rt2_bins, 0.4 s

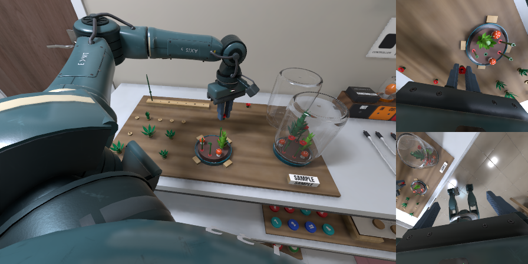R 408 -85 1273, 0 0 -100, 0 -100 0, 110. L 461 331 934, 2 0 -100, -96 27 -1, 16. Base. Head 47 44. Camera 85 60 1295, 49 52 -70, 73 -69 0

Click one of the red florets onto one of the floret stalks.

0 128 128 128 128 128 128 0 65 120 142 128 128 128 226 128 128 128 128 128
